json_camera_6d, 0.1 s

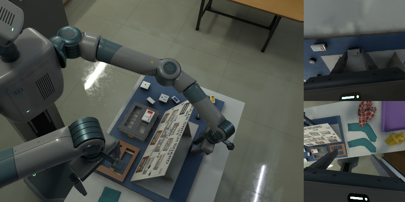R -158 224 873, -3 56 83, -65 62 -44, 128. L 207 231 1397, -35 42 84, -35 77 -53, 54. Base. Camera 2133, 3 -56 -83
{"right": {"position": [-0.158, 0.224, 0.873], "rotation": [0.756, 0.557, -0.344, -0.654, 0.615, -0.439], "gripper": 0.128}, "left": {"position": [0.207, 0.231, 1.397], "rotation": [0.870, 0.477, 0.127, -0.345, 0.772, -0.533], "gripper": 0.054}, "base": [0.000, 0.000, 0.000]}

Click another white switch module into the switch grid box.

{"right": {"position": [-0.158, 0.224, 0.873], "rotation": [0.756, 0.556, -0.346, -0.654, 0.615, -0.440], "gripper": 0.128}, "left": {"position": [0.207, 0.230, 1.398], "rotation": [0.872, 0.473, 0.122, -0.345, 0.774, -0.531], "gripper": 0.032}, "base": [0.000, 0.000, 0.000]}
